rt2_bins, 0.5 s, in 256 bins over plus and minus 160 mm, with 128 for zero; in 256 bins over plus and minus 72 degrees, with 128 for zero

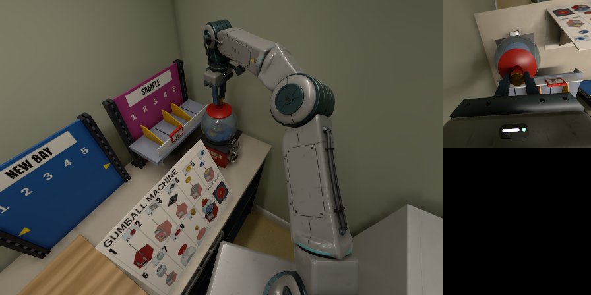R 605 350 330, 1 1 -100, -94 33 0, 31. Base. Head 15 49. Camera -1 172 766, 64 18 -75, 27 -96 0

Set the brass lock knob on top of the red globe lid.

0 128 129 129 128 128 127 149 128 128 128 128 128
